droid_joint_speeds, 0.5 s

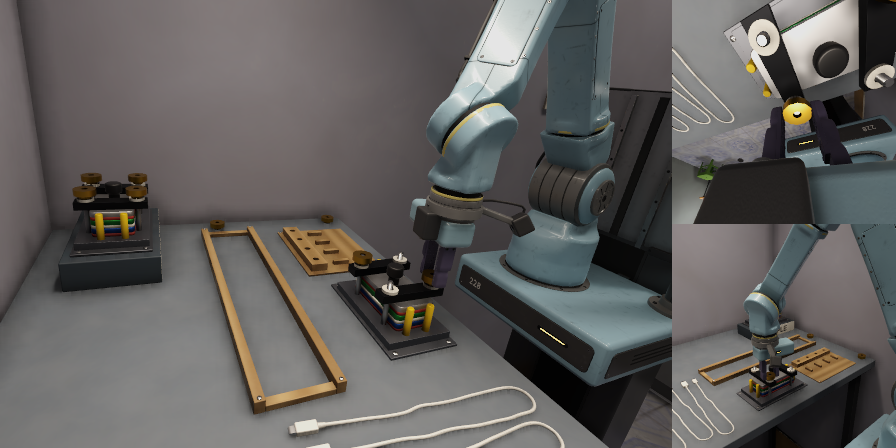R joints -7 22 10 128 -16 36 24, 429 102 87, 0 0 -100, -19 -98 0, 27. Torso joints 515. Camera 769 461 318, -42 -84 -34, -91 41 11

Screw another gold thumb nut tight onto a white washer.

[-0.46, 0.03, -0.63, -0.05, 0.43, 0.03, 1.74, 0.75, 0.000]
